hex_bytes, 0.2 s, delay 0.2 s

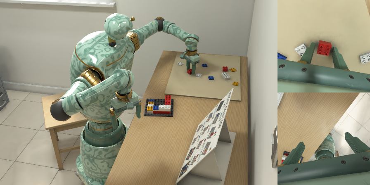R -97 910 1152, 1 100 0, -85 1 -53, 110. L 282 1115 1901, -1 100 0, -47 0 88, 46. Base. Camera 1144, -3 56 83, 100 5 0

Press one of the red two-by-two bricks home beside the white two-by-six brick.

8008008008008008000007F88087FA800800800D17800800800
